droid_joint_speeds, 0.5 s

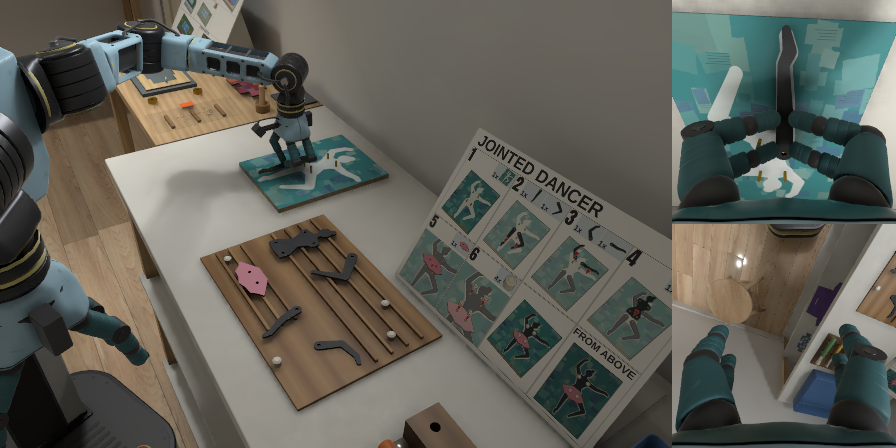R joints 122 10 -112 52 -56 98 128, 562 -91 300, 0 0 -100, 0 100 0, 112, tips 19 -66 131, 19 66 131, -19 66 131, -19 -66 131. L joints 106 128 -110 99 -101 84 133, 190 631 25, 0 0 -100, -94 35 0, 6, tips 19 12 108, 19 -11 108, -19 -12 108, -19 13 108. Torso joints 643. Base. Camera 918 -184 711, -47 63 -62, 80 61 2

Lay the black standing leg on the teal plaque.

[0.00, 0.00, 0.00, 0.00, 0.00, 0.00, 0.00, 0.00, 0.000, 0.000, 0.000, 0.000, 0.000, 0.000, 0.000, 0.000, 0.000, 0.000, 0.000, 0.000, 0.05, 0.00, -0.08, -0.03, -0.02, -0.04, -0.02, 1.00, 0.000, 0.000, 0.000, 0.000, 0.000, 0.000, 0.000, 0.000, 0.000, 0.000, 0.000, 0.000, -0.001, 0.000, 0.000, 0.000]
